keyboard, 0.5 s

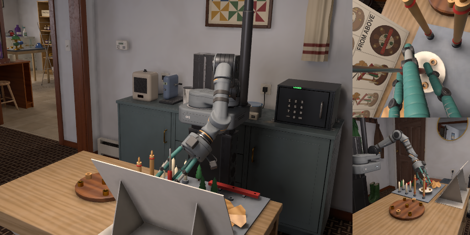R -27 571 1162, -65 67 -37, -51 -1 86, 57. Base. Camera 675, 0 27 96, 100 -2 0

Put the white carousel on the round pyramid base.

> x44
